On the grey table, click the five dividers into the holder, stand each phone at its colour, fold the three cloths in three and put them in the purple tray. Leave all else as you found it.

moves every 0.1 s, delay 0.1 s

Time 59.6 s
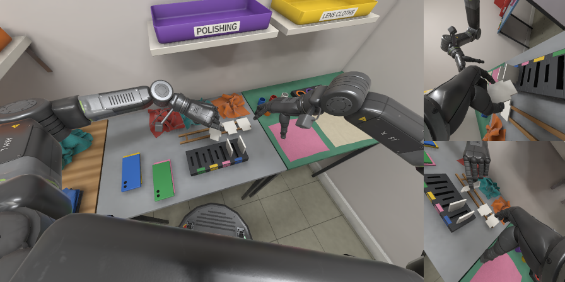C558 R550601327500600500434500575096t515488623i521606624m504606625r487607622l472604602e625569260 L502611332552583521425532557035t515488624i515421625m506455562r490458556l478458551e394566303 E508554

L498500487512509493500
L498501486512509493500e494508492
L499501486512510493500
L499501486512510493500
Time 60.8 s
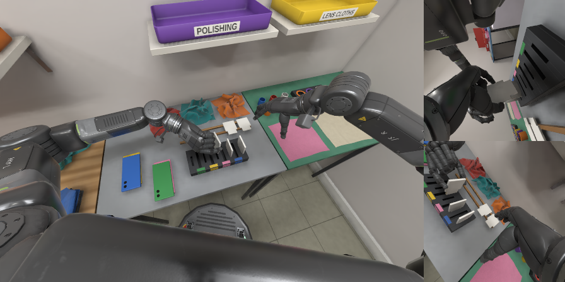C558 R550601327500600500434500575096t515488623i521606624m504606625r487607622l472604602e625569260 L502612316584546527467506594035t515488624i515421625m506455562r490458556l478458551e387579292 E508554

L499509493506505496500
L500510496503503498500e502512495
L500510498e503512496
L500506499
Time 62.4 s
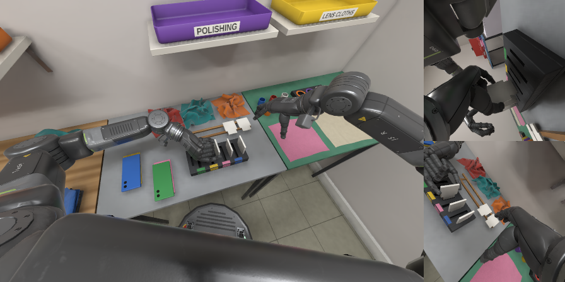C558 R550601327500600500434500575096t515488623i521606624m504606625r487607622l472604602e625569260 L502620314587542526473498596035t515488624i515421625m506455562r490458556l478458551e388584290 E508554

L500504499
L500504499
L500505499
L500505499
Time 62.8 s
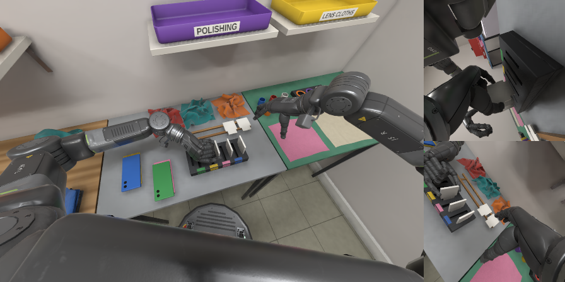C558 R550601327500600500434500575096t515488623i521606624m504606625r487607622l472604602e625569260 L502622313587542526473498596035t515488624i515421625m506455562r490458556l478458551e389585290 E508554

L500504500
L499503500
hold
L500500499
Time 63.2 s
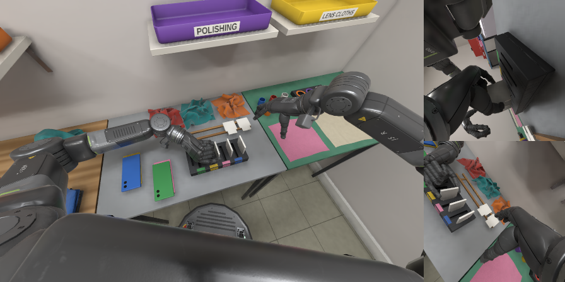C558 R550601327500600500434500575096t515488623i521606624m504606625r487607622l472604602e625569260 L502624314587542525473498596035t515488624i515421625m506455562r490458556l478458551e389586289 E508554

hold
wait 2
Lt500488499i501512499
Lt501500500i500501500
Lt500501500i500499500
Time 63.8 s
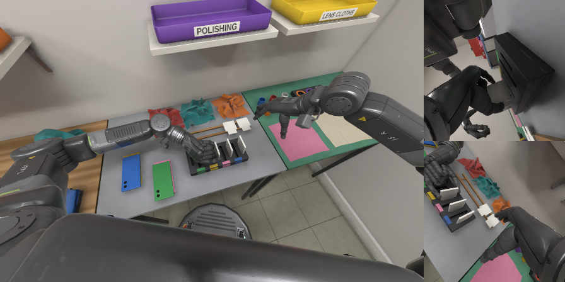C558 R550601327500600500434500575096t515488623i521606624m504606625r487607622l472604602e625569260 L502624314587542526473498596035t515488624i515420626m506455562r490458556l478458551e389586289 E508554

Lt500501500i500499500
Lt500501500i500498500
Lt500502500i500498500
Lt500508500i500491500m500501504r500500503l500501501
Lt500507500i500492500m500501506r500501504l501502505
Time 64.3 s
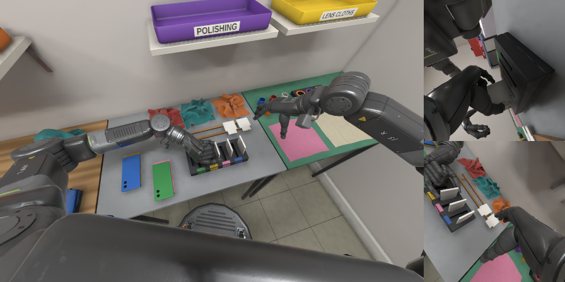C558 R550601327500600500434500575096t515488623i521606624m504606625r487607622l472604602e625569260 L502624314587542526473498596042t515492625i515415626m506455563r490458557l478459551e389586289 E508554

Lm500500506r501503504l500501504
Lt500501500i500499500m500500506r500501505l500501503
Lm500500506r500501505l500500502
hold
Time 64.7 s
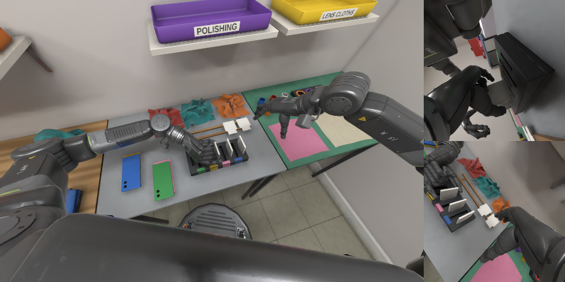C558 R550601327500600500434500575096t515488623i521606624m504606625r487607622l472604602e625569260 L502624314587542526473498596049t515497625i515410626m506456571r490460562l478460556e389586289 E508554

Ll501500502
Lr500500502
Ll500500502
Ll500500502
